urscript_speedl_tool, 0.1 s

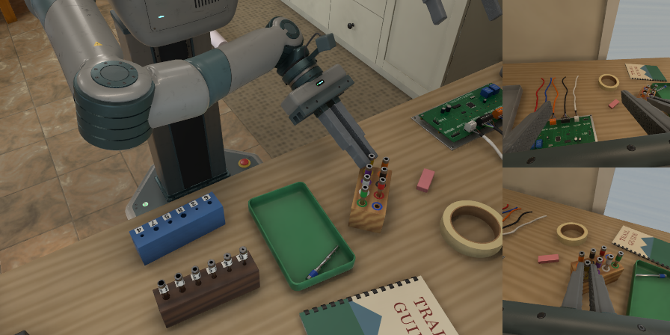R 176 569 563, 57 53 -63, -74 0 -67, 10. L 376 415 771, 23 54 -81, -90 -19 -39, 128. Camera 650, -3 72 69, 100 4 0

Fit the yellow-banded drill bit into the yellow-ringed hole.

speedl(in_tool([-0.004, 0.001, 0.002, 0.00, 0.08, -0.02]), a=5) # right
rq_move(215) # right
speedl(in_tool([0.000, 0.000, 0.000, 0.00, 0.00, 0.00]), a=5) # left
rq_move(0) # left
